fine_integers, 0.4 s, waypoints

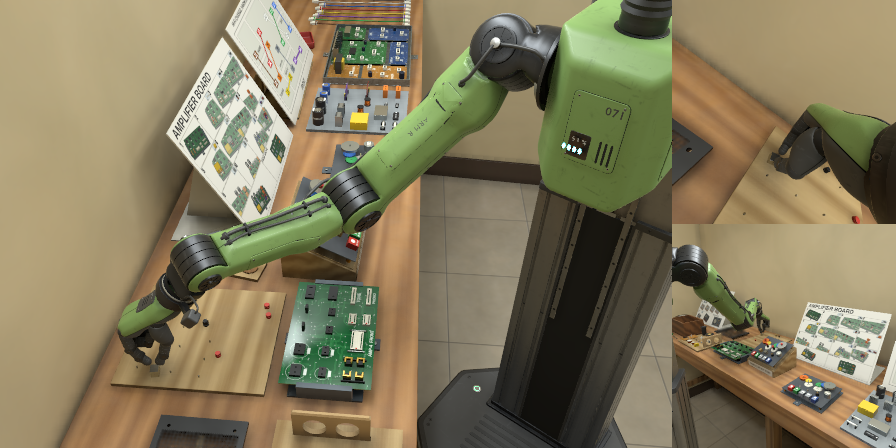R 629 -448 41, 3 3 -100, 65 -76 0, 0, tips 15 36 123, 16 56 124, 6 43 71, -10 40 63. Base. Camera 926 244 894, -57 -52 -64, -66 75 -2
62929,-44779,4079,-29260,-10882,-691,0,1531,3562,12318,1630,5591,12372,633,4337,7150,-1007,4024,6326,0,0,0

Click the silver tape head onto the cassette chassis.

63414,-44623,3351,-29175,-11087,-691,599,1524,3167,12481,1569,6164,12570,631,4340,7425,-997,4025,6649,-21,0,2
